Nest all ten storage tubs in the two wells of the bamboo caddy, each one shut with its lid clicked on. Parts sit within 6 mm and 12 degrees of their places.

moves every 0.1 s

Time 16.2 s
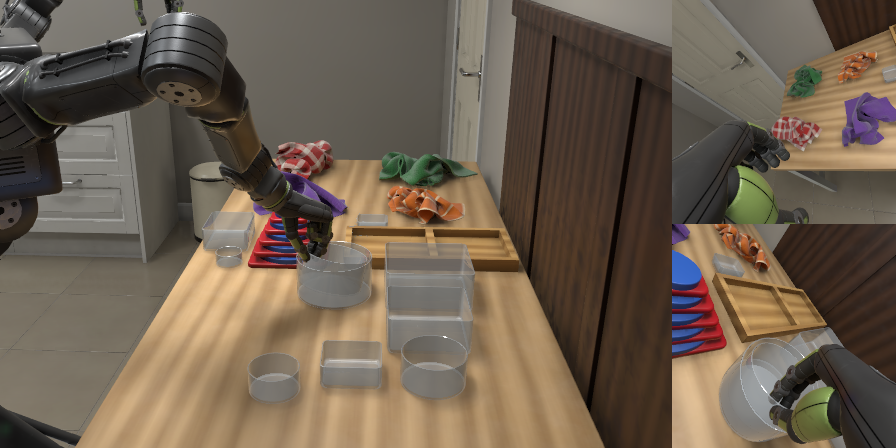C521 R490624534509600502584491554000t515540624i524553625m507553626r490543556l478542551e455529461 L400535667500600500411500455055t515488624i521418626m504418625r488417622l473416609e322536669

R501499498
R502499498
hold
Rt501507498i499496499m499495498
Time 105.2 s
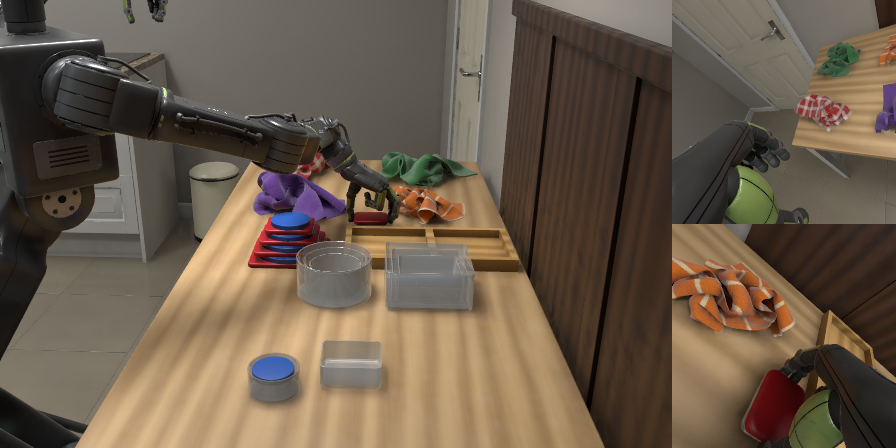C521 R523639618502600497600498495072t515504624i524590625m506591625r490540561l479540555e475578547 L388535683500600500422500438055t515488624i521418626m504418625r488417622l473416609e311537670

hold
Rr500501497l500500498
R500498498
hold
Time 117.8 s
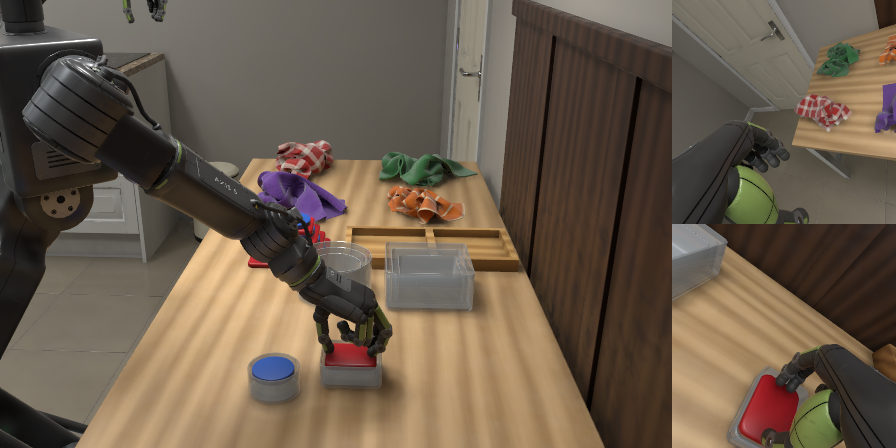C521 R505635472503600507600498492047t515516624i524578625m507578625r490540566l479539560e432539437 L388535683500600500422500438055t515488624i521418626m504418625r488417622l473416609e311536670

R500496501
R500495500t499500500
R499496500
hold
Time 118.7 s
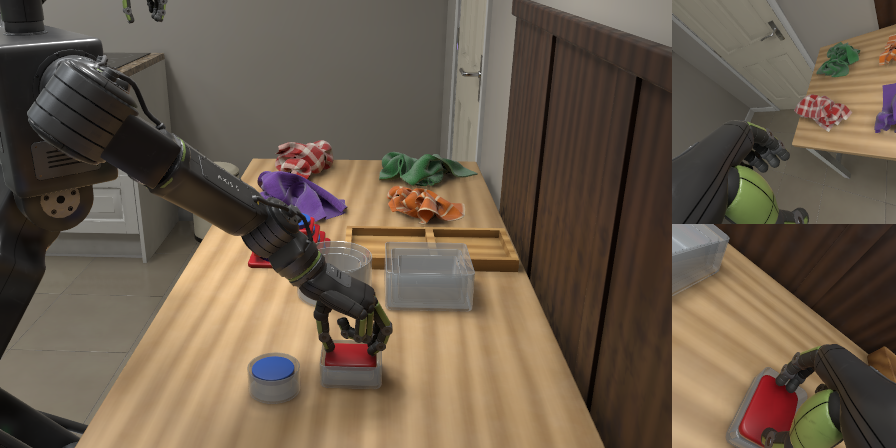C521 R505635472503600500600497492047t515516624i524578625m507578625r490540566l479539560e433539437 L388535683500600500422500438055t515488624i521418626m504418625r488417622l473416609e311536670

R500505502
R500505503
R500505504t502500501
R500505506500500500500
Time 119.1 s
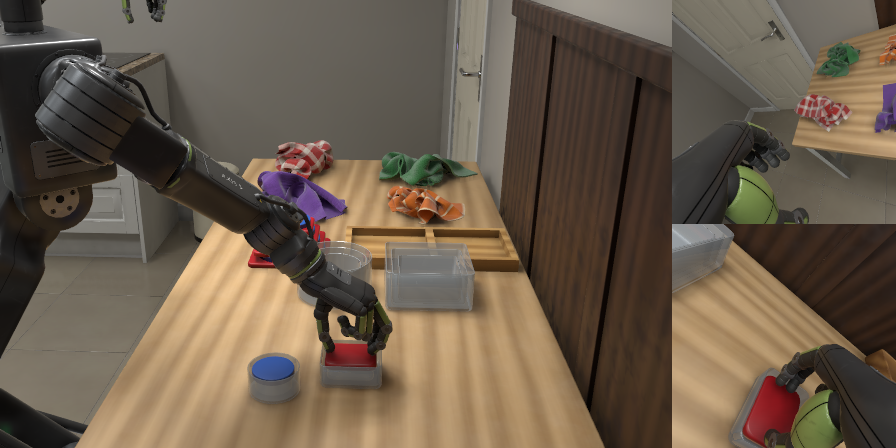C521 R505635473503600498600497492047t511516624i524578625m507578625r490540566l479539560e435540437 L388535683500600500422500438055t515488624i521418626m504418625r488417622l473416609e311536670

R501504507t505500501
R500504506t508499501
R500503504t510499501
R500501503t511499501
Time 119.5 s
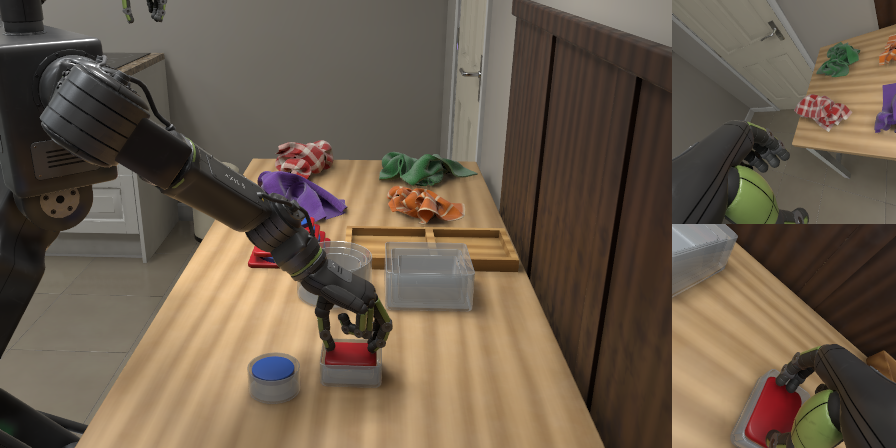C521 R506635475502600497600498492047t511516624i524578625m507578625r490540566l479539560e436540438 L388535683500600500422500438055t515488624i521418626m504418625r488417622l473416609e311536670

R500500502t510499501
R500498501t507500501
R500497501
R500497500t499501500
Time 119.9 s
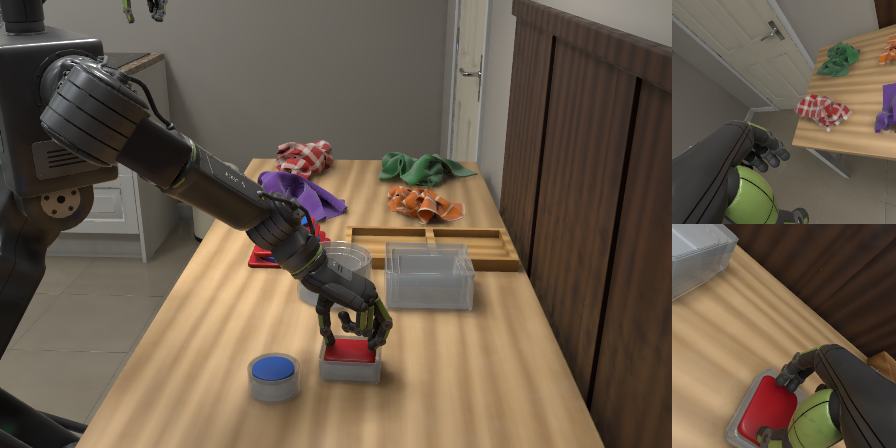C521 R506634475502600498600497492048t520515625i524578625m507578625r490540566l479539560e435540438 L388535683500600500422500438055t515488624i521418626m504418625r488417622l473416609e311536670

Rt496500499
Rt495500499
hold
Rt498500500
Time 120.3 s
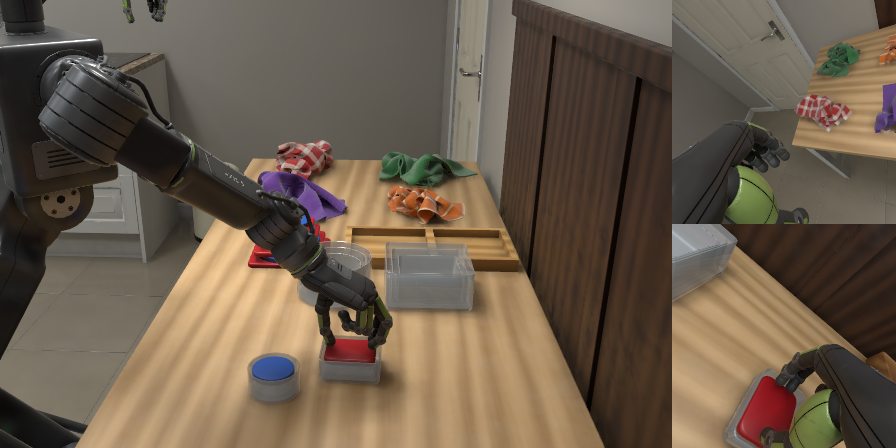C521 R506634475503600498600497492047t516516624i524578625m507578625r490540566l479539560e435540438 L388535683500600500422500438055t515488624i521418626m504418625r488417622l473416609e311536670

hold
R499499499503501500500
R497498498508502500500
R496498496510502501500
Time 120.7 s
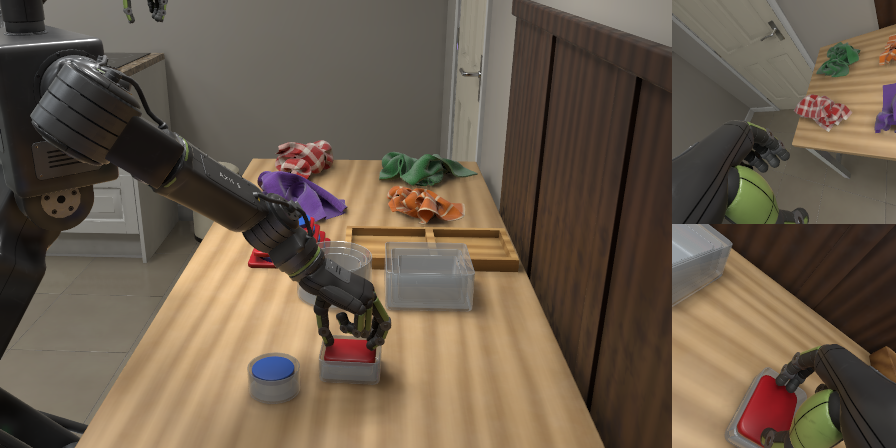C521 R505634475503600504600498490047t515516624i524578625m507578625r490540566l479539560e433539437 L388535683500600500422500438055t515488624i521418626m504418625r488417622l473416609e311536670

R497498497508502501500
R498499498505501500500
R499501499
R500502500
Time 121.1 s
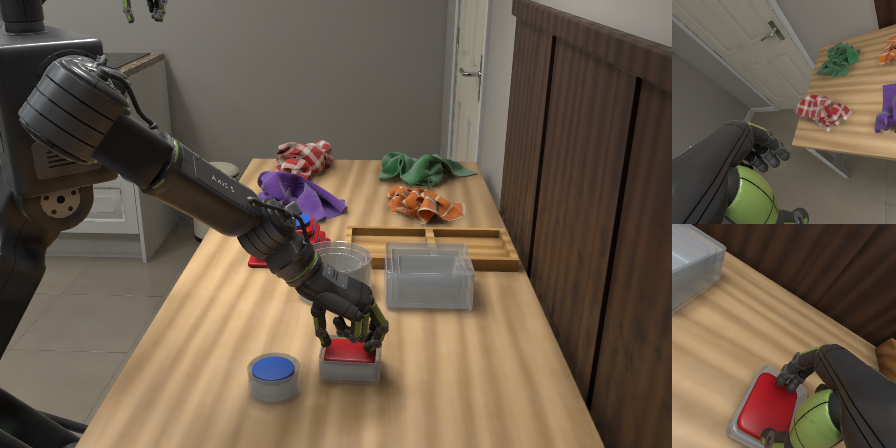C521 R504634474503599512599499489047t515516624i524578625m507578625r490540566l479539560e431539436 L388535683500600500422500438055t515488624i521418626m504418625r488417622l473416609e311536670

R500503501
R501503501
hold
R502501501
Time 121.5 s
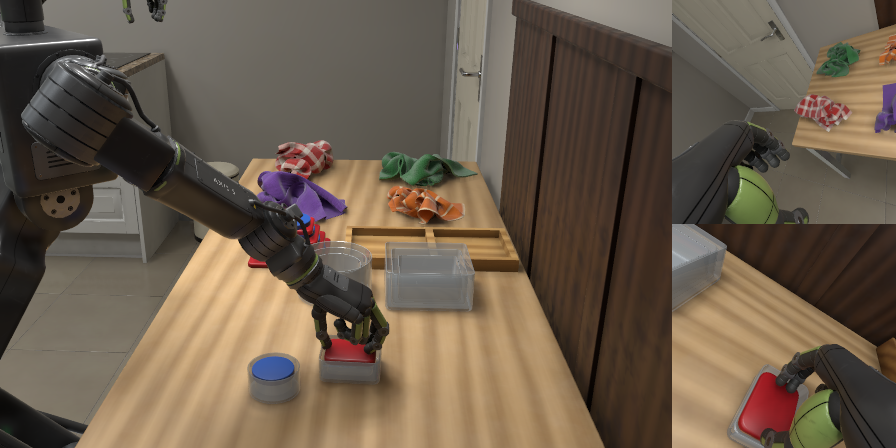C521 R504635474503599512599499489047t515515625i524578625m507578625r490540566l479539560e431540436 L388535683500600500422500438055t515488624i521418626m504418625r488417622l473416609e311536670

R503501501500501500500m499500500
R502500501
Rt500502500m499501501
R501498500t501502500m500501501
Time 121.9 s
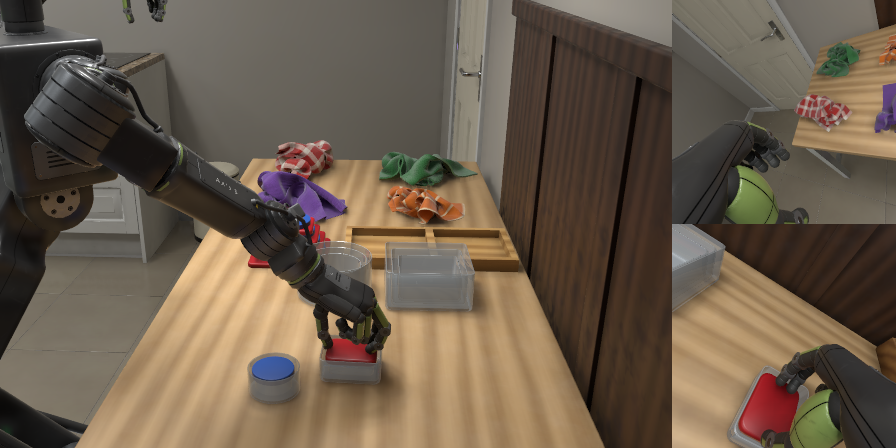C521 R505635475503599512599499488048t514515625i524578625m506577625r490540566l479539560e432540436 L388535683500600500422500438055t515488624i521418626m504418625r488417622l473416609e311536670

R500497500
R500496500
R500495501
R500495501
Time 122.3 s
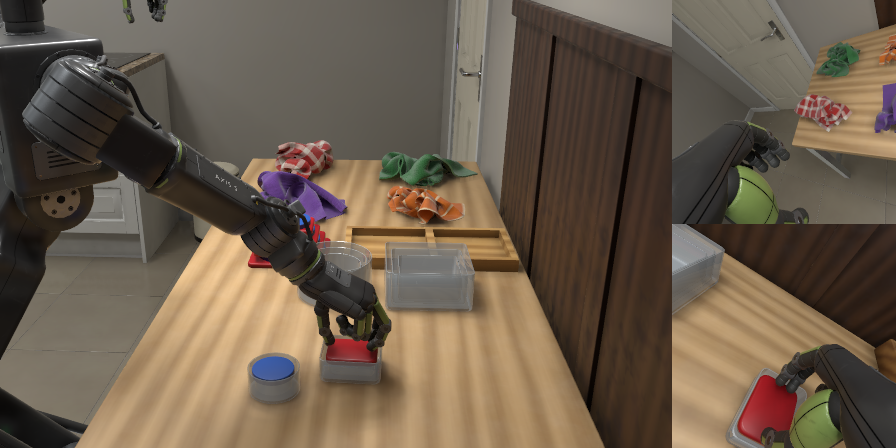C521 R505633475503599512599498488047t515516625i524578625m506578626r490540566l479539560e432539436 L388535683500600500422500438055t515488624i521418626m504418625r488417622l473416609e311536670

hold
hold
hold
R500501502495500500500
R501503505490500500500
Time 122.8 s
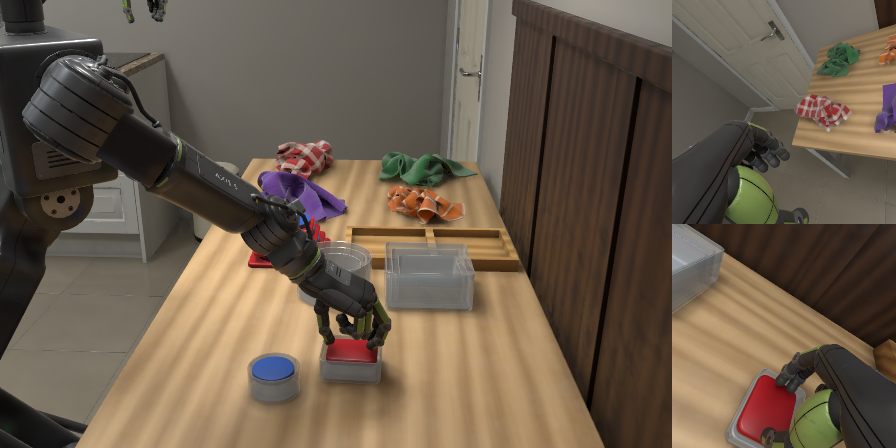C521 R505633475503600509599498488047t515516625i524578625m506578626r490540566l479539560e432539437 L388535683500600500422500438055t515488624i521418626m504418625r488417622l473416609e311536670

R502504506490500500500
R502504504493500500500
R501504502496500500500
R500504501
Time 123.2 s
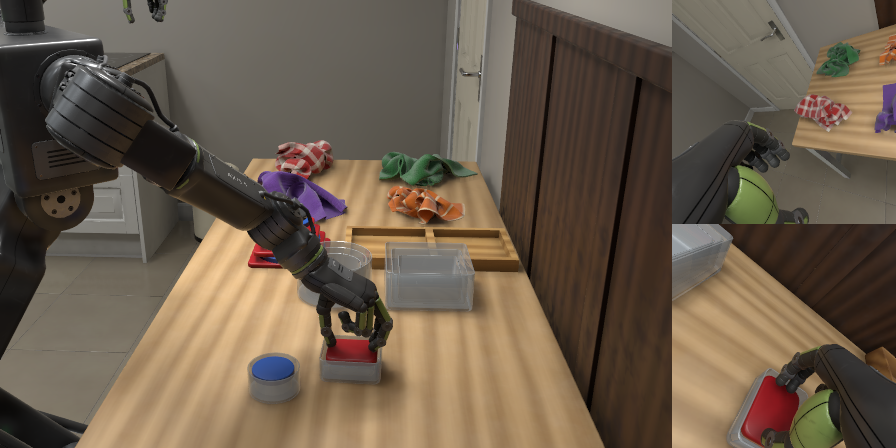C521 R506635476502600498599497488047t515515624i524578625m506578626r490540566l479539560e437541438 L388535683500600500422500438055t515488624i521418626m504418625r488417622l473416609e311536670

R499504503
R499504505t501500500
R500504507500501499500
R500504508t504499500
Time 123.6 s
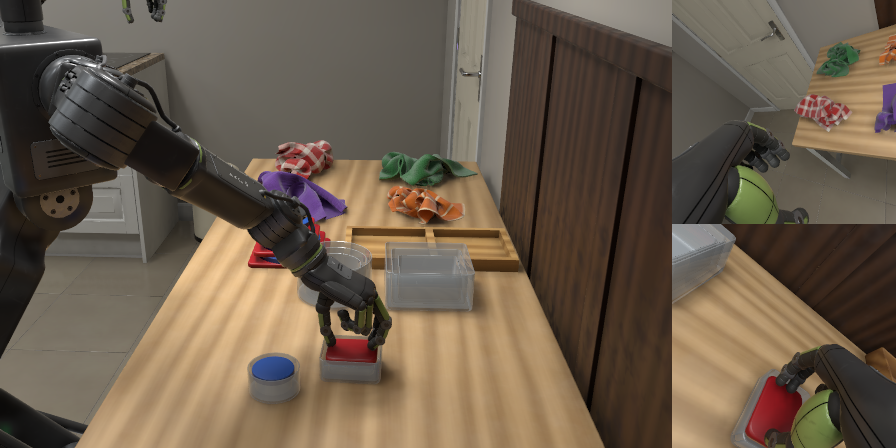C521 R506635478503600497599497488046t511516624i524578625m506578626r490540566l479539560e438542438 L388535683500600500422500438055t515488624i521418626m504418625r488417622l473416609e311536670

R500503507t506499501
R500502504t507499501
R500501501t507499501
R500500500t506499501
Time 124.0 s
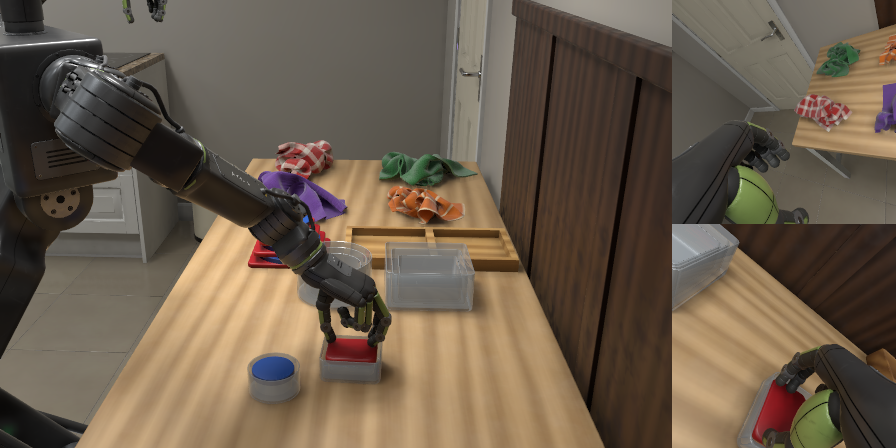C521 R506635479503600497599497488047t514516624i524578625m506578626r490540566l479539560e439542439 L388535683500600500422500438055t515488624i521418626m504418625r488417622l473416609e311536670

R500498500t505499500
R500496500
Rt499500500
Rt497501500
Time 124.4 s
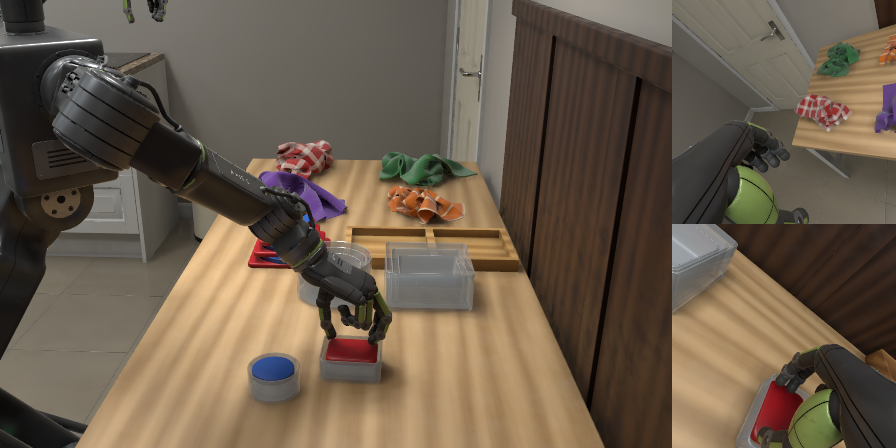C521 R506634479503600497599497488048t519515624i524578625m506578626r490540566l479539560e438542438 L388535683500600500422500438055t515488624i521418626m504418625r488417622l473416609e311536670

Rt496501500
hold
R500498500t499494500i500506500m500506500
R499490501t500482500i500518500m500518500e494500498
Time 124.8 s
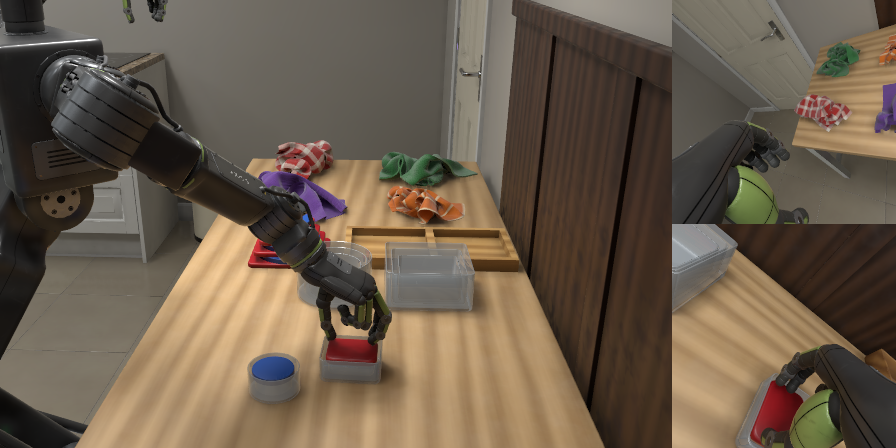C521 R506634479503600498599497487047t515516624i524578625m506578626r490540566l479539560e438542438 L388535683500600500422500438055t515488624i521418626m504418625r488417622l473416609e311536670

R498480503500499500500t500478500i500522500m500521500e488498496
R496471512500494500500i500516500e488492497
R492468524499489501500m500507499e492490498
R487478538499483501500
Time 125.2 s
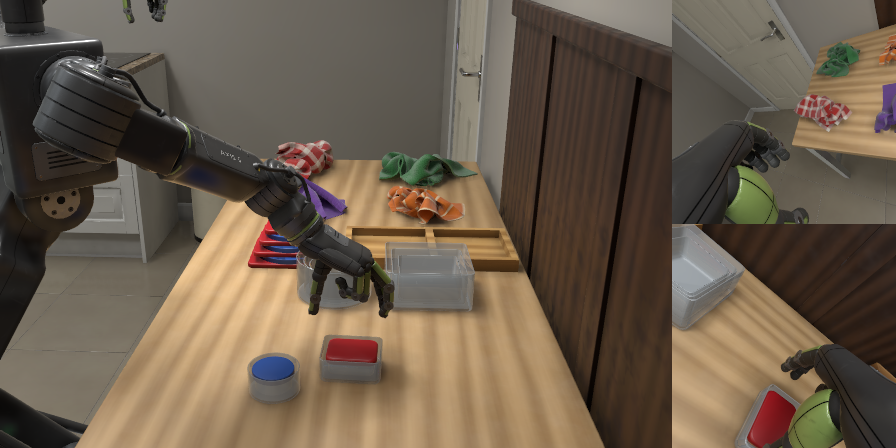C521 R504623485503600497600497496092t515493624i524601626m506600626r490540566l479539560e433539437 L388535683500600500422500438055t515488624i521418626m504418625r488417622l473416609e311536670

R485491549500478500500
R484499552501476501500
R484500552501476501500
R484500552500476500500
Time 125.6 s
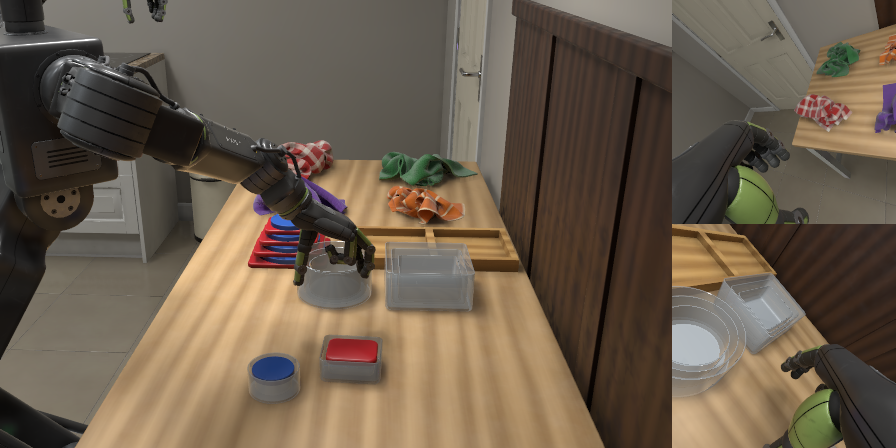C521 R499621504503600498597498526092t515493624i524601626m506600625r490540566l479539560e440540440 L388535683500600500422500438055t515488624i521418626m504418625r488417622l473416609e311536670

R483499552500476500500
R483499552501476501500
R483500553501476501500
R484500551500476501500
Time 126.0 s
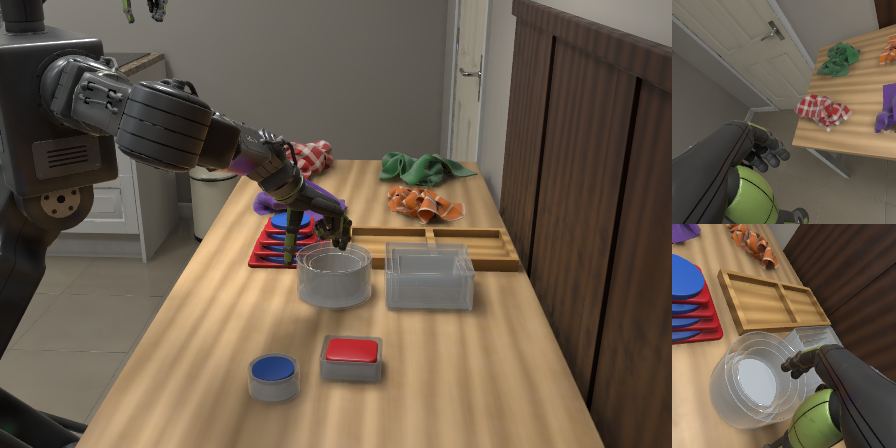C521 R491621531502600500578499563092t515493624i524601626m506600625r490540566l479539560e454546446 L388535683500600500422500438055t515488624i521418626m504418625r488417622l473416609e311536670

R484499551500476500500
R484499552501476500500
R484499552501477501500
R484499552500476501500
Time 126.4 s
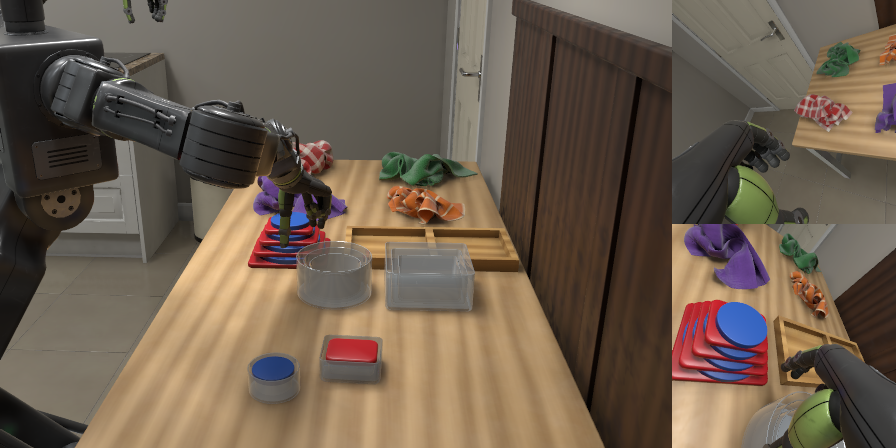C521 R485621554501600500550499587092t515493624i524601626m506600625r490540566l479539560e468555459 L388535683500600500422500438055t515488624i521418626m504418625r488417622l473416609e311536670

R484499551500476500500e530515542
R484499549500477500500
R485499546500479500500
R488499536501483500500
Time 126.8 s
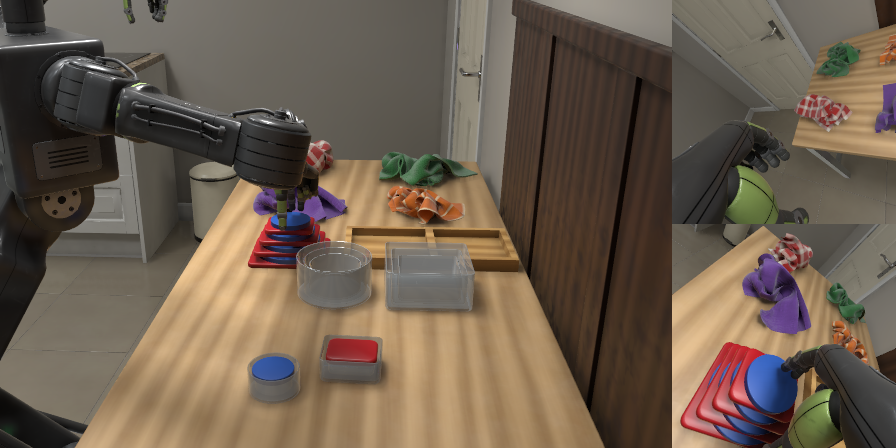C521 R479621576500600500517500599092t515493624i524601626m506600625r490540566l479539560e480562478 L388535683500600500422500438055t515488624i521418626m504418625r488417622l473416609e312537670

R491499524501488500500
R495499511
R499499502500499500500
hold
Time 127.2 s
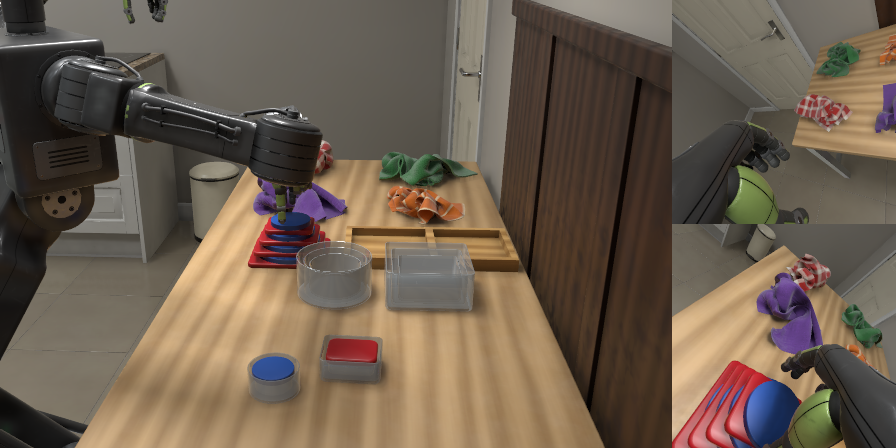C521 R477621583500600500506500600092t515493624i524601626m506600625r490540566l479539560e483563485 L388535683500600500422500438055t515488624i521418626m504418625r488417622l473416609e311537670

hold
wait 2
R499499498
hold
R500499498
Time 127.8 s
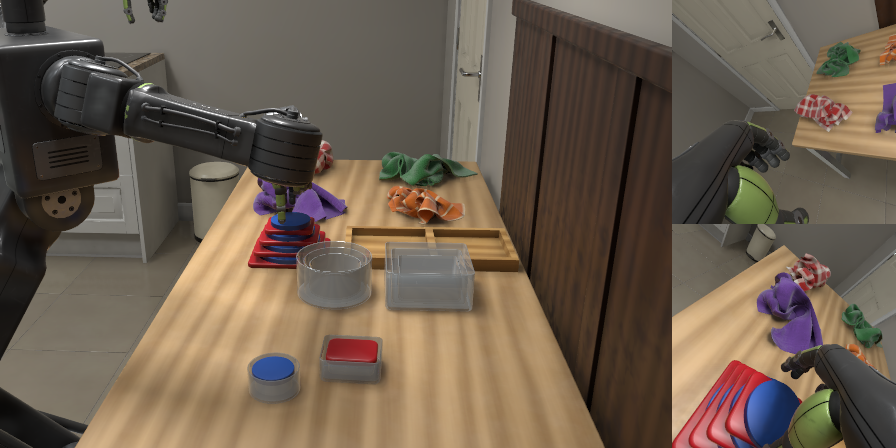C521 R476621583500600500506500600092t515493624i524601626m506600625r490540566l479539560e483563484 L388535683500600500422500438055t515488624i521418626m504418625r488417622l473416609e311537670

hold
hold
hold
R503499500
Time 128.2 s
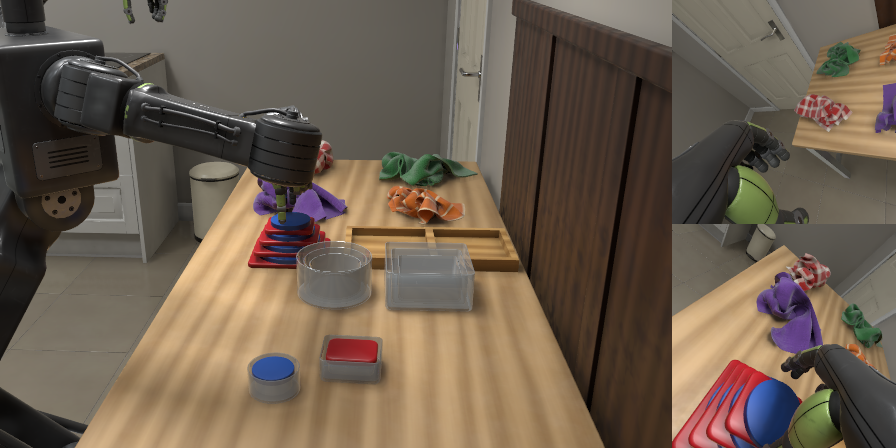C521 R477621583500600500506500600092t515493624i524601626m506600625r490540566l479539560e483563484 L388535683500600500422500438055t515488624i521418626m504418625r488417622l473416609e311537670

R506499501
R505499501
hold
R500499499
hold
R499500499
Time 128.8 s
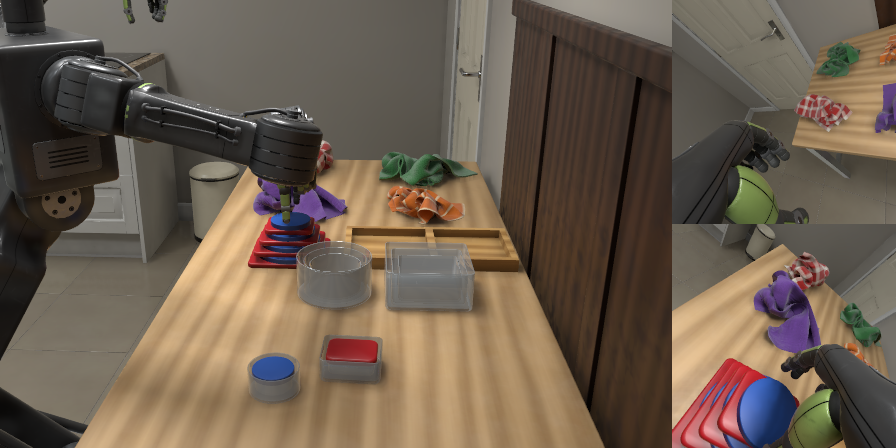C521 R479621583500600500506500600092t515493624i524601626m506600625r490540566l479539560e483563485 L388535683500600500422500438055t515488624i521418626m504418625r488417622l473416609e311537670

R499506499
R500511499
R500513499
R500512498t500505500i500496500m500495500
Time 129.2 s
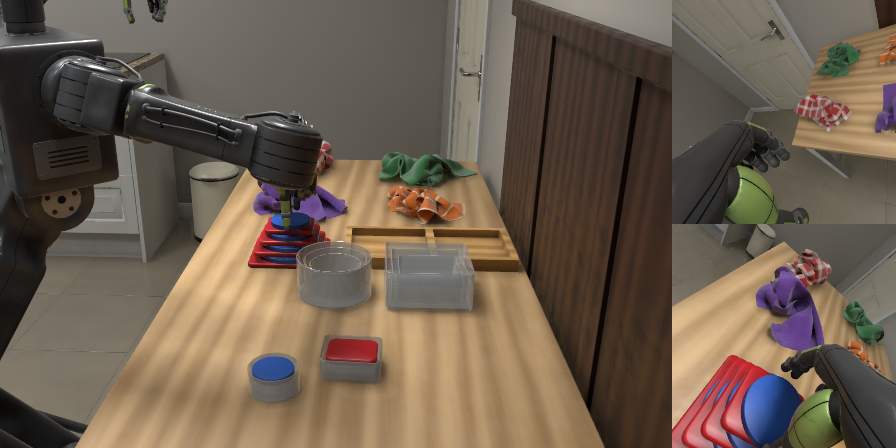C521 R479625583500600500506500600092t515493624i524601626m506600625r490540566l479539560e483565485 L388535683500600500422500438055t515488624i521418626m504418625r488417622l473416609e311537670

R500508498
R500503499i500496500m500495500
Rt500504500i500497500m500495500
Rt500504500i500497500
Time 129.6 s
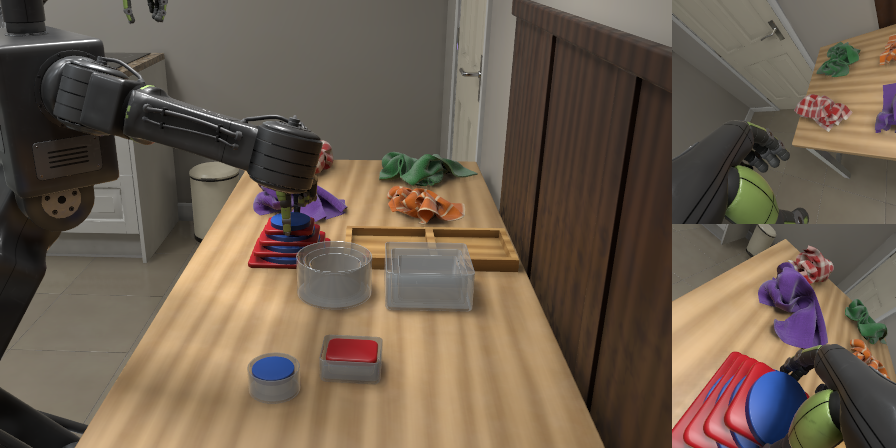C521 R479628583500600500506500600082t515498625i524595626m506595625r490540566l479539560e482566485 L388535683500600500422500438055t515488624i521418626m504418625r488417622l473416609e311537670

Ri500497500
Rt500503500i499500500r500500499
Rt500508501i500499500m500496500r500500497l500500498
Rt500511501i500497501m500494500
Rr500500497l501500497
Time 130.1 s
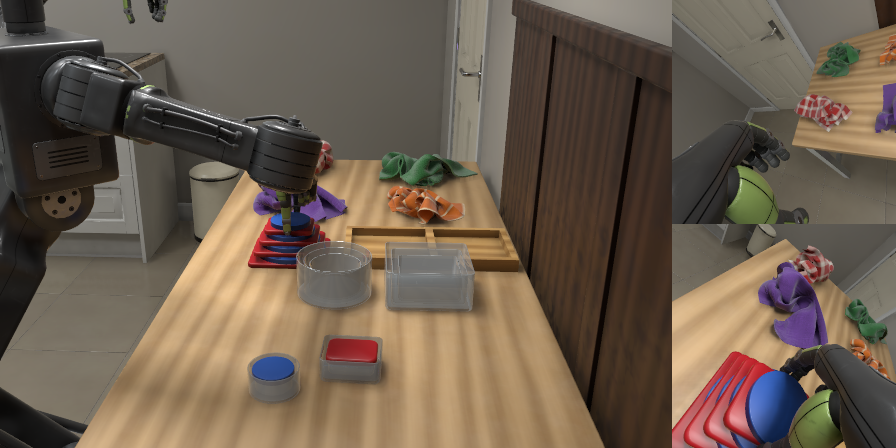C521 R479628583500600500506500600077t515501625i524594626m506593625r490540564l479539558e482566485 L388535683500600500422500438055t515488624i521418626m504418625r488417622l473416609e311537670

R499497499t500511501i500495501m500492500r500500497
R499495498r500500497l501501497
R500491494i499495500r500500497
R500487486500499500500i499496500r500500497l500500498
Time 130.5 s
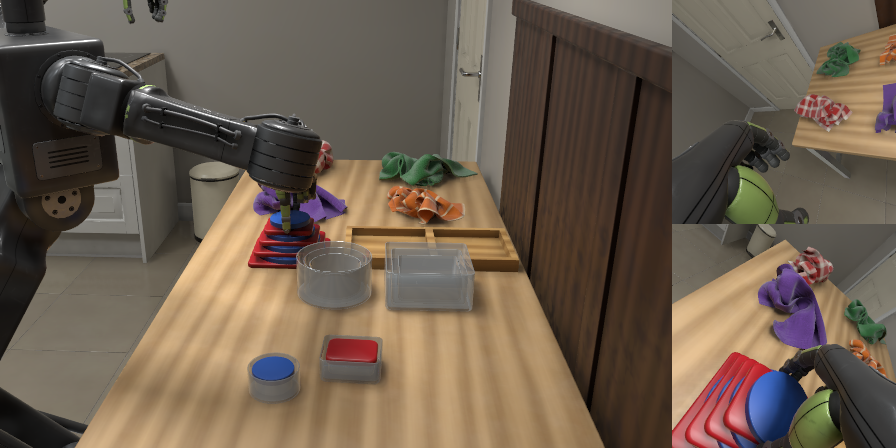C521 R479626583500600500506500600076t515502625i524593626m506593625r490540561l479539555e482565484 L388535683500600500422500438055t515488624i521418626m504418625r488417622l473416609e311537670

R500489470500497500500t500511500r500500497l500500498
R501493455500496500500
R501497445499495500500
R500499441499494500500r499501499l500501498
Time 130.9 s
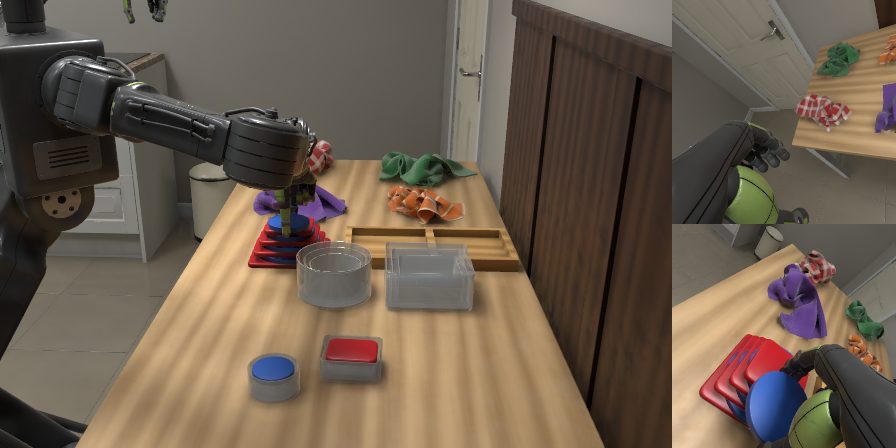C521 R479622565501600500501500600076t515502625i523592626m506593625r491539558l479540553e475559468 L388535683500600500422500438055t515488624i521418626m504418625r488417622l473416609e311537670

R500500438500494501500
R501499439500495501500
R501499440499495500500r500501499l500501499
R501500440499494500500
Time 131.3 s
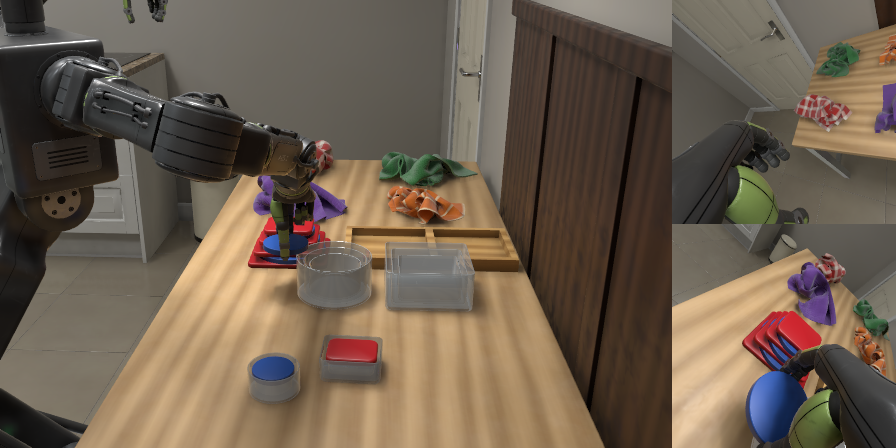C521 R479622541500600500495500600076t515502625i523592626m506593625r490540557l479540552e457549449 L388535683500600500422500438055t515488624i521418626m504418625r488417622l473416609e312537670

R501500440499494501500e460482473
R501499439500494501500i500497500r500502499l500501500e460488478
R502499440500494500500e462492482
R501500440499494500500
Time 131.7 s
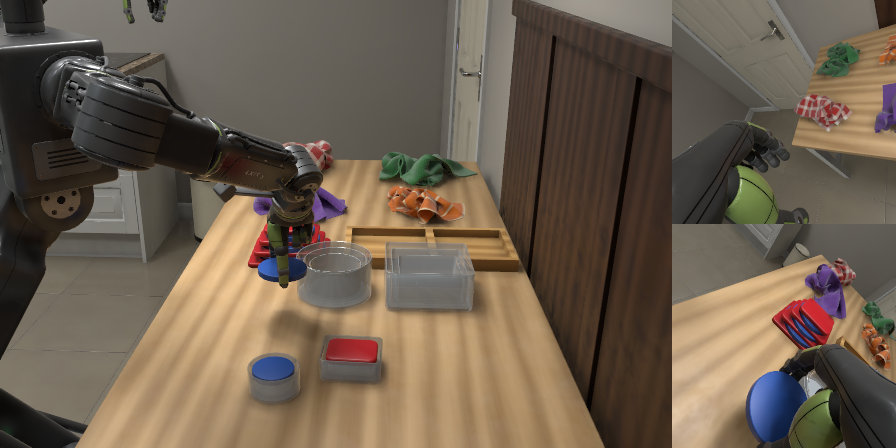C521 R479622514500600500487500599076t515502625i524593626m506593625r490542556l478542551e440543439 L388535683500600500422500438055t515488624i521418626m504418625r488417622l473416609e312537670

R502499440499494500500
R502499440499494500500t500509501m500494500
R502499440499494501500
R502500440500494501500
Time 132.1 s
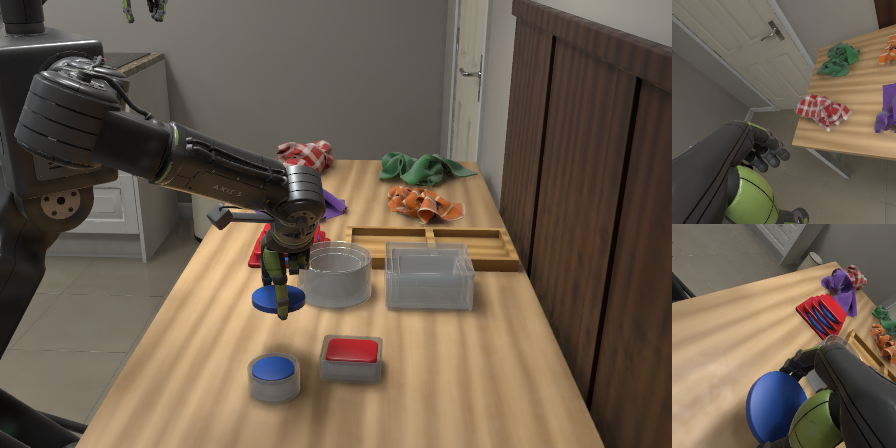C521 R479622484500600500478500597076t515501625i524592626m506593625r490543556l478542551e428541435 L388535683500600500422500438055t515488624i521418626m504418625r488417622l473416609e312537670

R502506444500495500500t500510500
R502513452499496500500t500511500
R502519470499497500500
R501520486499498500500
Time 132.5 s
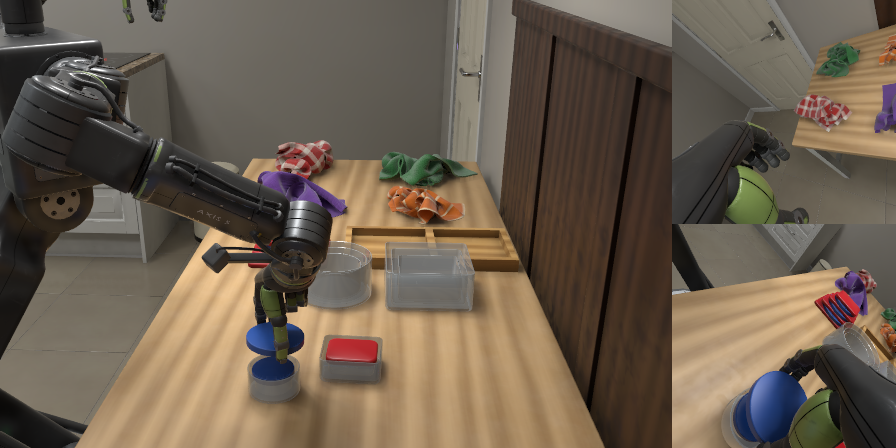C521 R479626465500600500472500596076t515502625i524593626m506593625r490543556l478542551e427542435 L388535683500600500422500438055t515488624i521418626m504418625r488417622l473416609e312537670

R501513496t500509501
Rt500508501
Rt499507501i499498501m501494500
Rt500509500
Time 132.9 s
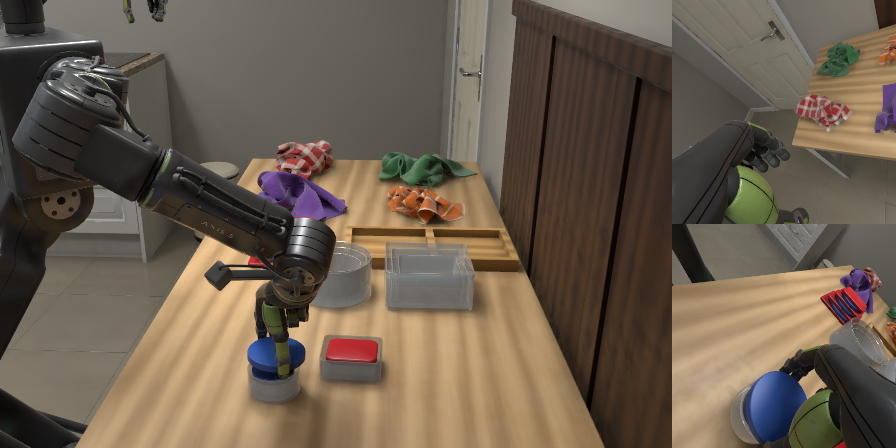C521 R479631463500600500471500596076t515501625i524593626m506593626r490543556l478542551e428543435 L388535683500600500422500438055t515488624i521418626m504418625r488417622l473416609e312537670

Rt500511500i499497500
Ri500496500m500493499
R500499502
hold
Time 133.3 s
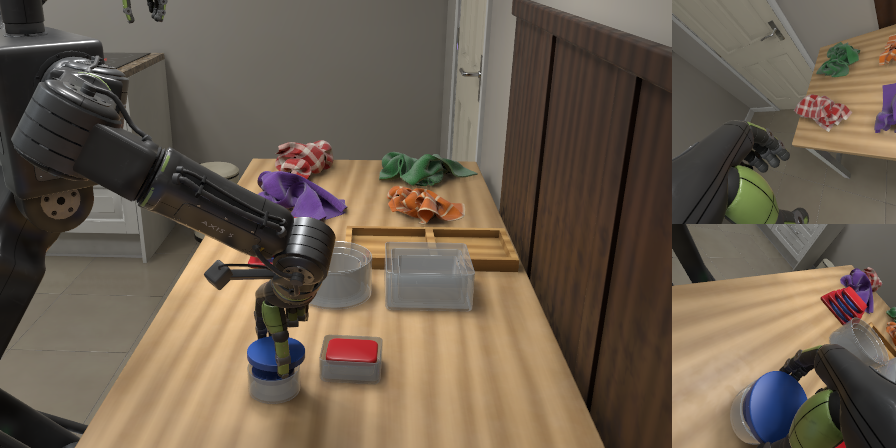C521 R479631463500600499471500596076t515502624i524593626m506593625r490543556l478542551e428543435 L388535683500600500422500438055t515488624i521418626m504418625r488417622l473416609e312537670

R500499502t500509501i499497500m500495500
Rt500508501i499498500
Rt500507501m500496500
Rm500495500
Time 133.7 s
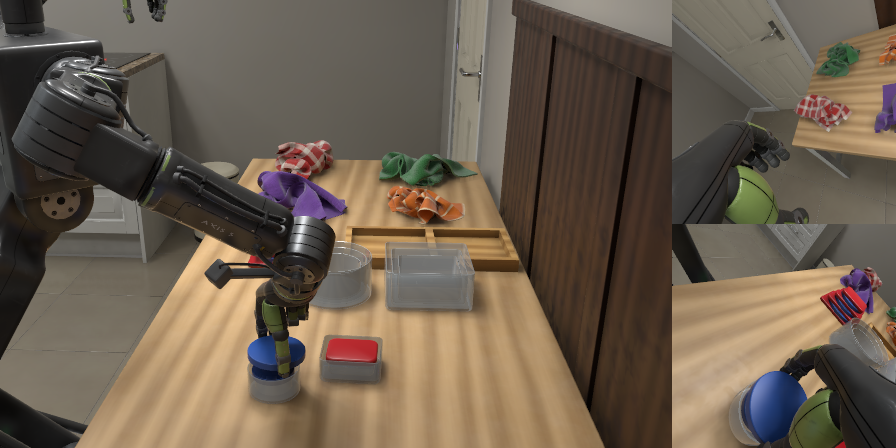C521 R479631463500600499471501596077t515501625i523593626m506593625r490543556l478542551e428543435 L388535683500600500422500438055t515488624i521418626m504418625r488417622l473416609e312537670

R498500501497500499500t500511501i500497501m500493500
R495502502492500496500t500513501i500496501m500492500
R494503503490500495500t500514500i500495500
R496503503492500496500t501518500i499492500m500489499
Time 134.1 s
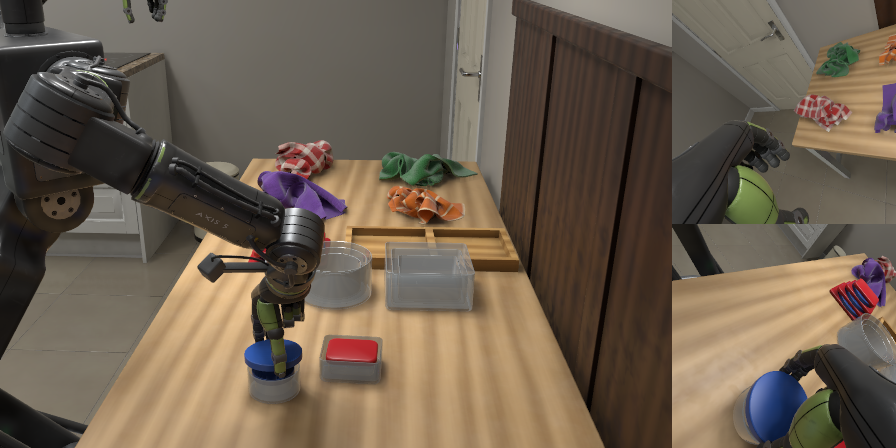C521 R477632463504599490471511595076t515502625i524593626m506593625r490543556l478542551e426541435 L388535683500600500422500438055t515488624i521418626m504418625r488417622l473416609e312537670

R498504502495500497500t501521499i499491500m500488499
R499505501t501519500i499492501
R500505500t500516500i499494501m500491500
Rt500513501i500495501m500492500
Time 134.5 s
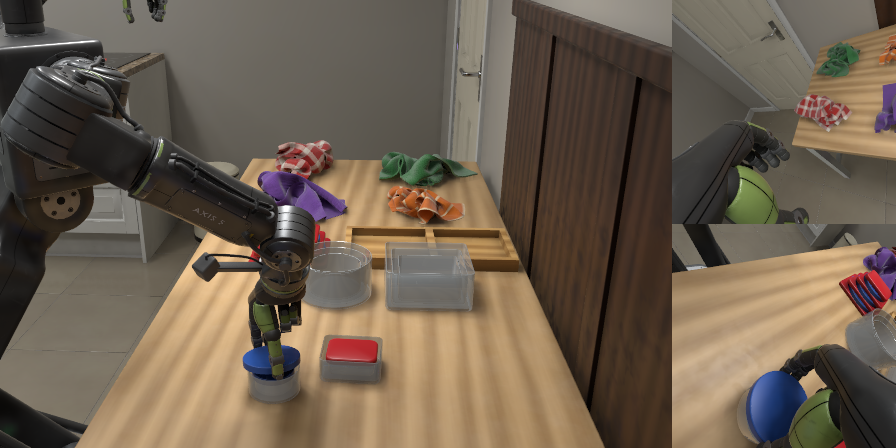C521 R477634464506599485472516595075t515503625i523592626m506593625r490543556l478542551e426540435 L388535683500600500422500438055t515488624i521418626m504418625r488417622l473416609e312537670

R501500499t500511500i500496500m500493499
R501499497501500500500m500492499
R501500497504500501500t500514500i499494500m500491499
R501502498507500502500i499495501
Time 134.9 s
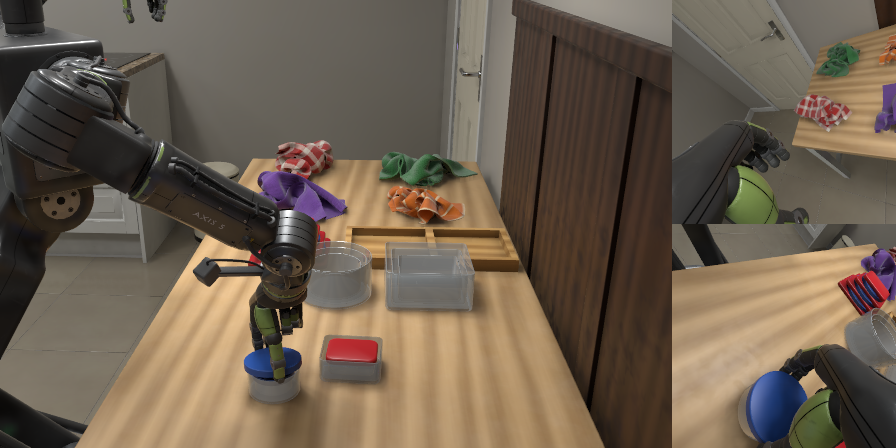C521 R477634463506599488471513595076t515502625i524592626m506593625r490543556l478542551e426541435 L388535683500600500422500438055t515488624i521418626m504418625r488417622l473416609e312537670

R500503498508500503500t500511501i499496501m500494500
R500504498508500503500t500509500i500498500m500495500
R501504498507500502500t500508500m500494500
R501503499t500510500i500496500m500493500
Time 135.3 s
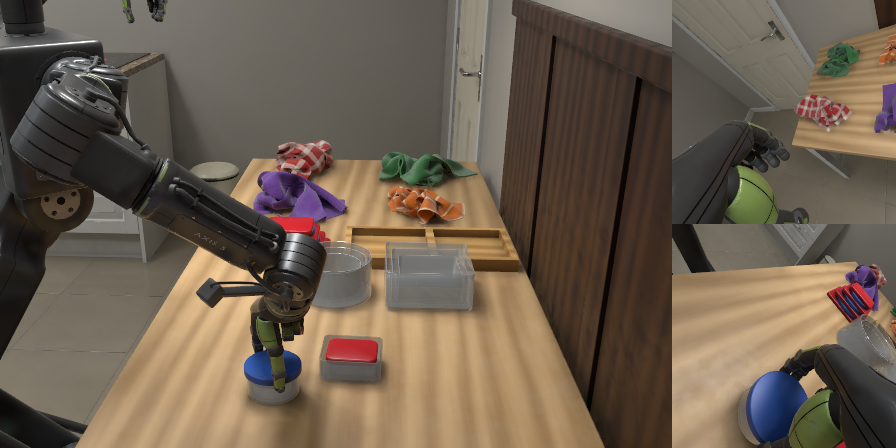C521 R477636462503600500471501596076t515502624i524593625m506593625r490543556l478542551e428545435 L388535683500600500422500438055t515488624i521418626m504418625r488417622l473416609e312537670

Rt500509501i499497501
Rt500507501i499498501m500495500
Rt500504501i500499500m501497500r500500501
Rt500506501m501495500l501499501
Rt500511501i500496500m500493500
R500500502t500506500i500498500m500496500
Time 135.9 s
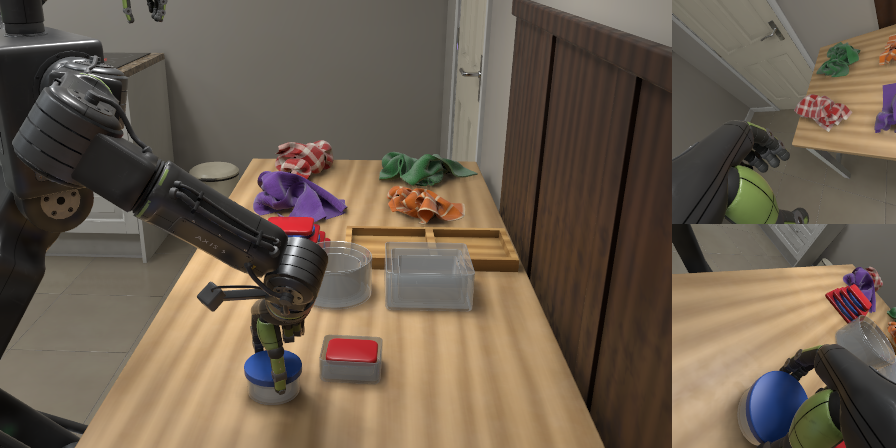C521 R477637462502600501471500596077t515501625i524593626m507593625r490543557l478542552e428545435 L388535683500600500422500438055t515488624i521418626m504418625r488417622l473416609e312537670

R501499504t500500499i499500500m499500500r500500499l500501499
R502498504t500498500i500503501m500503500
Rt500497500i500504500m500504500
R500495501500500501500i500503500
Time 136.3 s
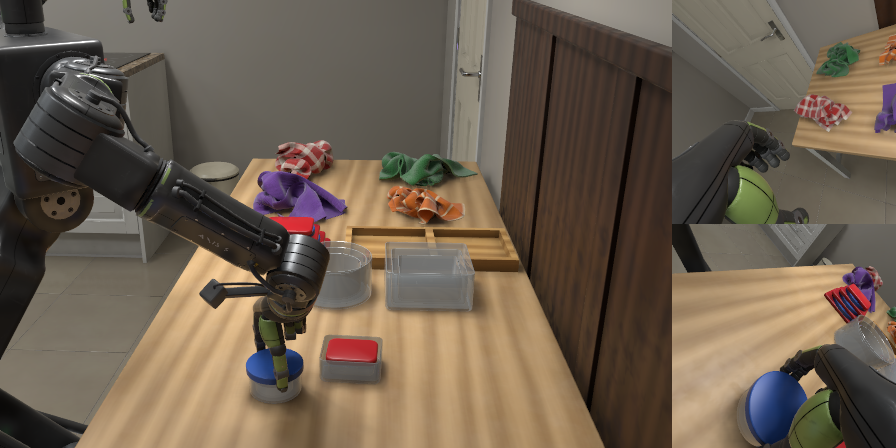C521 R478636463502600501471500596081t515499624i523596626m506595625r490542556l478542551e429545435 L388535683500600500422500438055t515488624i521418626m504418625r488417622l473416609e312537670

R500487501t500498500i500501500m500503500r500499502l500499501
R500485501499500501500t500512500i500490500m500488500r500498510l501497509
R500488500499501502500t500512500
R500492500t500511500i500491499m500488500
